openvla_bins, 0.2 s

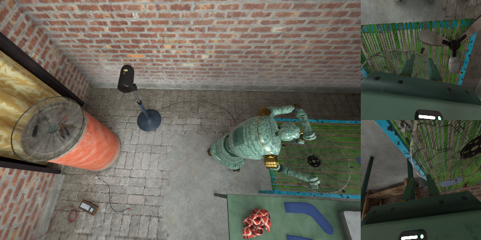R 1305 625 1536, 62 44 65, 23 -89 38, 28. L 1165 214 1631, -6 37 93, 33 -87 36, 32. Base. Camera 2359, -4 -40 -91

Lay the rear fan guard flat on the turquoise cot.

129 128 129 128 128 128 65 129 129 129 128 128 128 75 128 128 128
